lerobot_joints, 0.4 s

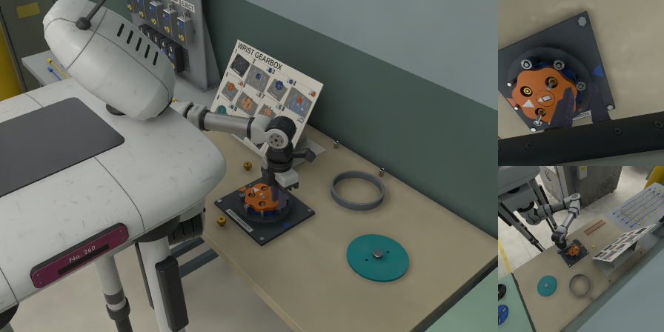R joints -74 94 83 134 83 92 -51, 580 37 78, 0 0 -100, -17 -99 0, 22. Torso joints 626. Base. Camera -136 -699 998, 50 61 -62, 76 -65 -2
{"j1.pos": -73.7, "j2.pos": 94.1, "j3.pos": 83.5, "j4.pos": 134.4, "j5.pos": 82.7, "j6.pos": 91.7, "j7.pos": -51.2, "grip.pos": 20, "t1.pos": 625.7, "forward.pos": 0.0, "left.pos": 0.0, "turn_left.pos": 0.0}

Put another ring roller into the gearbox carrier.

{"j1.pos": -68.5, "j2.pos": 95.0, "j3.pos": 81.5, "j4.pos": 126.9, "j5.pos": 86.6, "j6.pos": 88.8, "j7.pos": -49.2, "grip.pos": 27, "t1.pos": 625.6, "forward.pos": -0.1, "left.pos": -0.1, "turn_left.pos": 0.0}
